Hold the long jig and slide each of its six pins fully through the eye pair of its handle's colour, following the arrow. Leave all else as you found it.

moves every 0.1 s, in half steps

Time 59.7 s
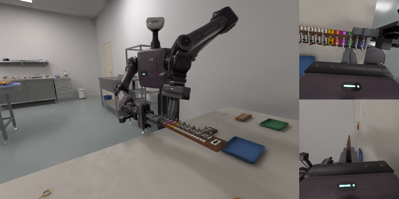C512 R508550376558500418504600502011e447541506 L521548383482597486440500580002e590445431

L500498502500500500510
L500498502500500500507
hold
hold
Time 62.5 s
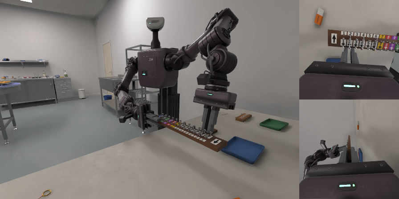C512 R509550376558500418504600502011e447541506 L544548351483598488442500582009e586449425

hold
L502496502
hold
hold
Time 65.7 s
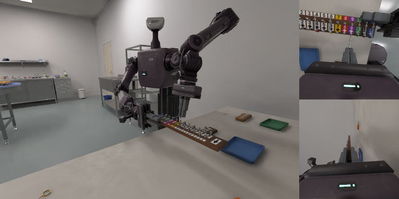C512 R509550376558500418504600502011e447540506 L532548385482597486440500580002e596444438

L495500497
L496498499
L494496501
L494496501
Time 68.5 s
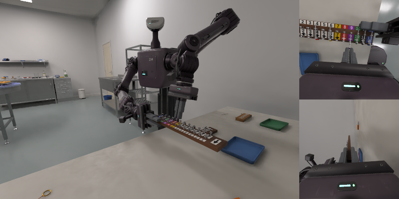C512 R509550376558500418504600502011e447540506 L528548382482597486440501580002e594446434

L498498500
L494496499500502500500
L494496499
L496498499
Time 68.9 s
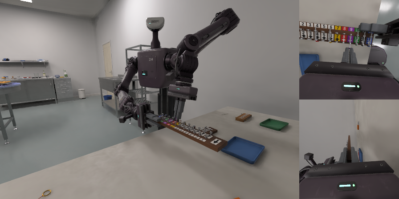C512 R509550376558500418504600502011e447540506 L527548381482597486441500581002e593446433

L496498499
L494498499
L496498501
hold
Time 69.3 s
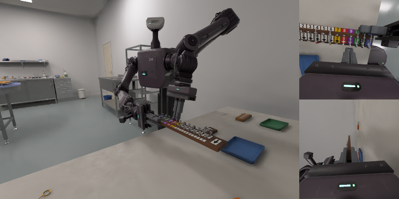C512 R509550376558500418504600502011e447540506 L526548381482597486441500581002e592446432

hold
L496498501
L492498498
L491498496
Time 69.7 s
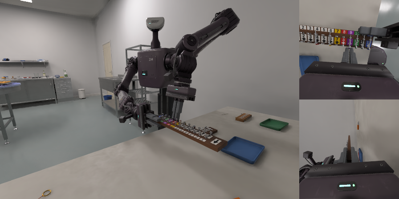C512 R509550376558500418504600502011e447540506 L525548380482597486441500581002e592446431

L491498496
hold
hold
hold
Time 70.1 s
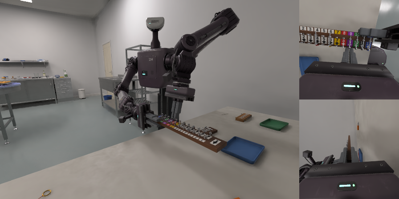C512 R508550376557500418504600502011e447541506 L524549379482597486441500581002e591447430

L500498502500500500510
L500498502500500500507
hold
hold
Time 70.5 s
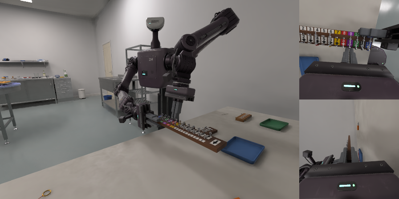C512 R508550376558500418504600502011e447541506 L524549379482597486441500581006e591447430

hold
hold
L503492507
L510480510
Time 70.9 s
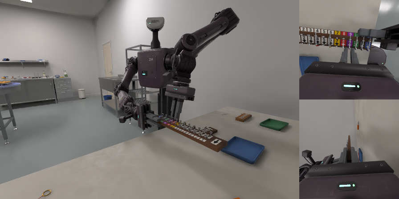C512 R509550376558500419504600502011e447540506 L524548380482597486441500581009e591447431

L519474506
L529476496500502498500
L537484477503504496500
L544492454
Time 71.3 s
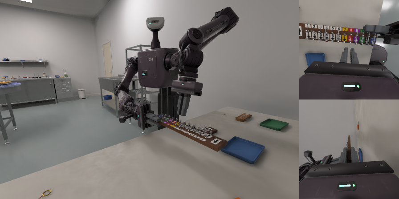C512 R509550376558500418504600502011e447540506 L531543376483598488442500582009e593444434

L545498440
L545500438
L537506448
L522512462
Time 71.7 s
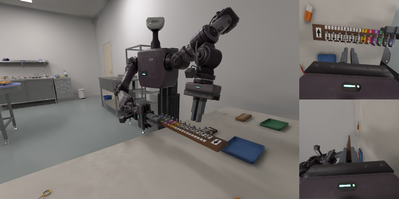C512 R509550376558500418504600502011e447540506 L540545363483598488442500582009e591445432

L509512477
L498510489
L491508494
L490506498
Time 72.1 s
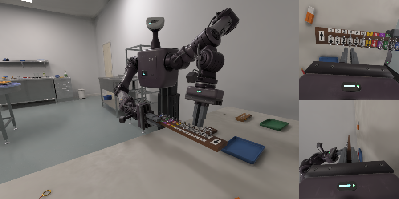C512 R509550376558500418504600502011e447541506 L539548359483598488443500582009e589447428

L494504499
hold
L499498504
hold
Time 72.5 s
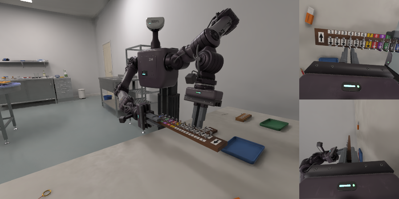C512 R509550376558500418504600502011e447541506 L539548359483598488442500582009e589448427

L499498504
L499498504500500500491
hold
hold
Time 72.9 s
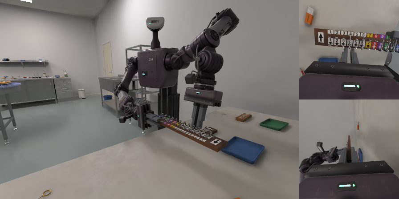C512 R509550376558500418504600502011e447541506 L539548359483598488442500582009e589448427

hold
hold
hold
hold
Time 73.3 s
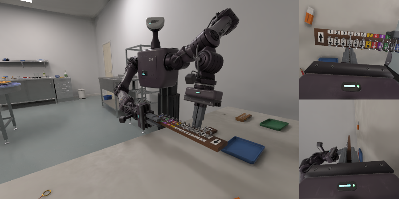C512 R509550376558500418504600502011e447540506 L539548359483598488442500582002e589448427

hold
L507496507
L516496513
L524496521
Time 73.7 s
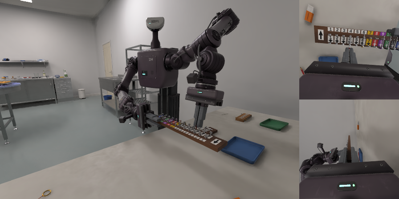C512 R509550376558500419504600502011e447540506 L541548361483598488442500582002e590448429

L531496527
L534496525
L530496522
L517496516
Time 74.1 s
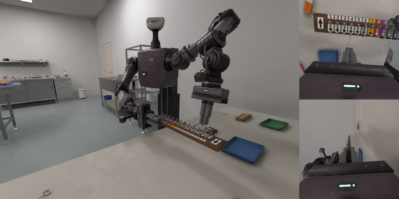C512 R509550376558500418504600502011e447540506 L548548365483598488442500582002e594446434

hold
hold
hold
L491494523498500500507
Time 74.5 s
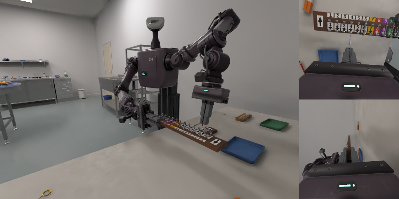C512 R508550376558500418504600502011e447540506 L547548366483598488442500582002e594446435

L481490543
L465492562500498500500
L452498574
L456504556500498500500
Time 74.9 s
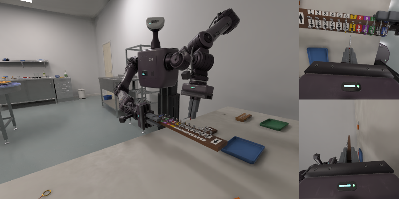C512 R509550376558499418504600502011e447540506 L539547379483598487442501581002e596444439

L467506532
L483504515
hold
hold
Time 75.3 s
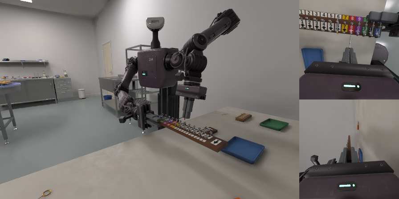C512 R509550376558500418504600502011e447540506 L536548381483598487441500581002e596445438

hold
L496498501
L492498498
L495498497
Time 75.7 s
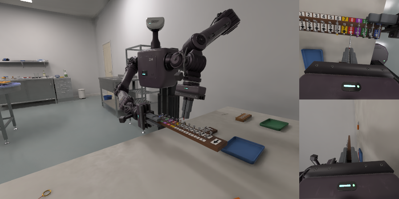C512 R508550376558500418504600502011e447540506 L535548381483598487441500581002e596445437

L496498497
L496498499
L496498501
hold
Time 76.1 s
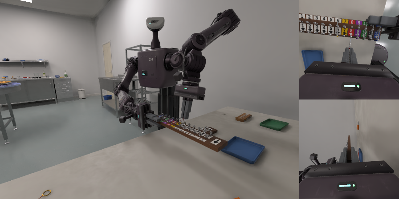C512 R509550376558500418504600502011e447540506 L534548380483598487441500581002e595446436

hold
hold
hold
L492498498500498500500
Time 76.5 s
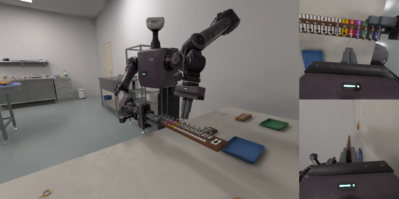C512 R509550376558500418504600502011e447540506 L534548380483598487441500581002e595446436

L485498493
L482498490500496498500
L483498493
L489498496
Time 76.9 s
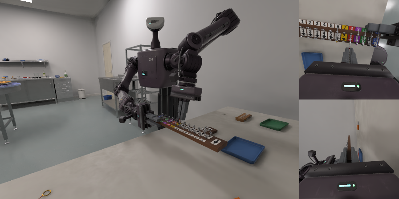C512 R508550376558500418504600502011e447540506 L530548377485598488439500579002e593447432

L494498499
L496496499
L496498499
L496498501
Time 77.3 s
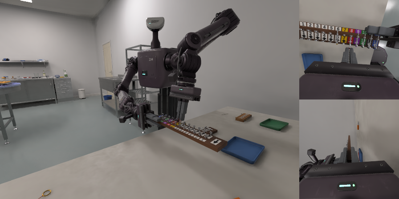C512 R509550376558500418504600502011e447541506 L529548377484598487439501579002e592447431

hold
hold
L501498504
hold
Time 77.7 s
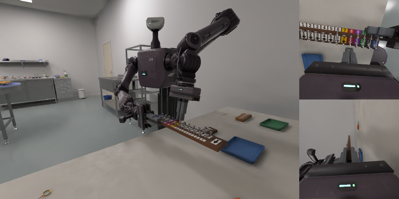C512 R509550376558500418504600502011e447540506 L529548377484598487439501579002e592447431

hold
L496498501
L494498499
L493498496
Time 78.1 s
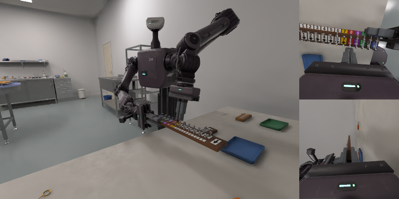C512 R508550376558500418504600502011e447540506 L528548376484598487439501579002e591447430

L492498498
L496498501
hold
hold
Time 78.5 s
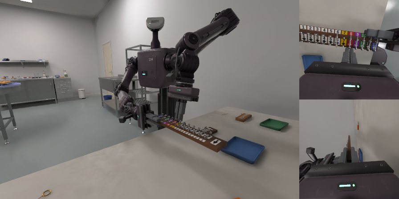C512 R508550376558500418504600502011e447541506 L527548375485598487439501579002e590447429

L500498502498500500510
L500498502500500500507
L500498502500500500500
hold
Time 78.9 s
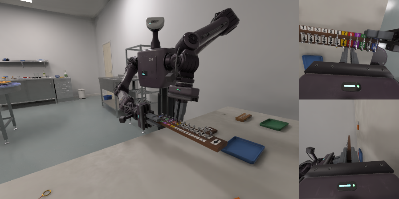C512 R509550376558500418504600502011e447541506 L527548375485598487439501579009e590447429

L501498504
hold
L505490507
L510480510
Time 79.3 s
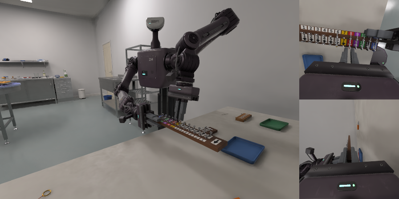C512 R509550376558500419504600502011e447540506 L528547376485598487439501579009e591447430

L520474504500502502500
L533476488498506502500
L536490473498506502500
L526508464500504502500
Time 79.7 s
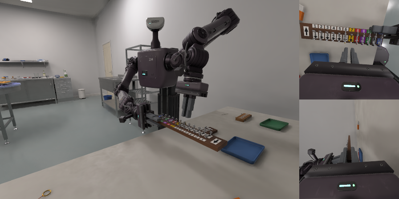C512 R509550376558500418504600502011e447540506 L534544372483598487442501581009e593446434

L512518472
L499514485
L491508494
L490504498
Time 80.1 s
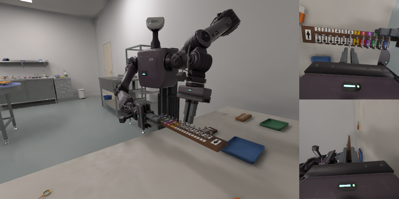C512 R509550376558500418504600502011e447540506 L534547368483598487442500582009e592448430

L494504501
hold
hold
hold
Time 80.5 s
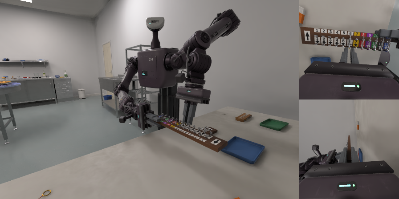C512 R509550376558500418504600502011e447541506 L533548367483598487442500582009e591448429

hold
L500498502500500500491
hold
hold
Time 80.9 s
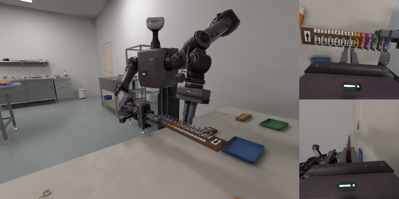C512 R509550376558500418504600502011e447540506 L533548367483598487442500582007e591449429

L501496504
hold
hold
hold
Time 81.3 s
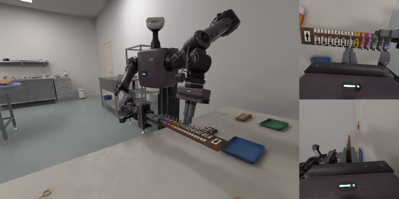C512 R509550376558499419504600502011e447540506 L533548367482598487442500582002e591448429

hold
L507496507
L516496513
L524496521
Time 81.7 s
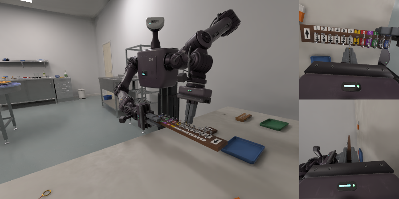C512 R509550376558499419504600502011e447540506 L535548369482598487442500582002e592448430

L531496527
L533494527
L530496522
L517498516
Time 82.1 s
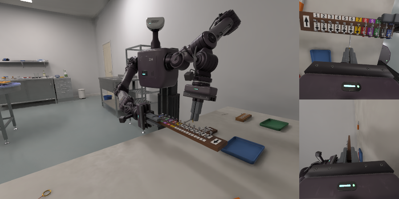C512 R509550376558500418504600502011e447540506 L542547374482598487442500582002e596446437

L507498507
hold
hold
L495494513498500500507
